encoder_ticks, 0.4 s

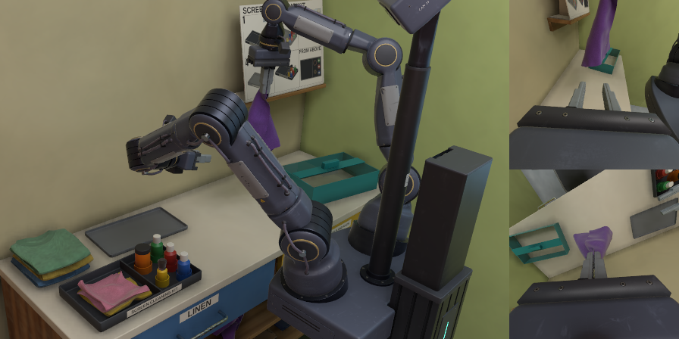R joints -29 27 10 57 -23 105 -127, 456 -69 417, 7 0 -100, 34 94 2, 2. L joints 32 23 18 99 47 73 -120, 466 158 263, 12 -94 -31, -99 -13 0, 32. Torso joints 503. Base. Camera -549 1070 854, 61 -68 -41, -72 -69 7
1717,2351,2162,2700,1781,3240,607,2,2413,2314,2257,3170,2583,2881,688,32,503,0,0,2048

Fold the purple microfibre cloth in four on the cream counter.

1717,2351,2162,2700,1782,3240,607,0,2413,2314,2257,3170,2583,2881,688,32,503,0,0,2048
